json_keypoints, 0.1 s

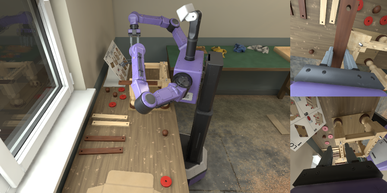R 491 -166 342, -13 41 -90, -95 -31 0, 40. L 342 222 262, 1 1 -100, 26 -97 0, 35. Base. Camera 14 1183 897, 22 -77 -60, -96 -28 0
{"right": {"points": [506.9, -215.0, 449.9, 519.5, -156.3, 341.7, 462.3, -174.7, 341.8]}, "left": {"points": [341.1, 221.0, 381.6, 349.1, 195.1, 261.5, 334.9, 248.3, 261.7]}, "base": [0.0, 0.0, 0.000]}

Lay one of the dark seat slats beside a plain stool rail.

{"right": {"points": [506.6, -215.4, 450.0, 519.2, -156.6, 341.9, 462.0, -175.0, 341.9]}, "left": {"points": [321.0, 160.8, 402.2, 326.7, 141.7, 282.2, 316.3, 180.4, 282.2]}, "base": [0.0, 0.0, 0.001]}
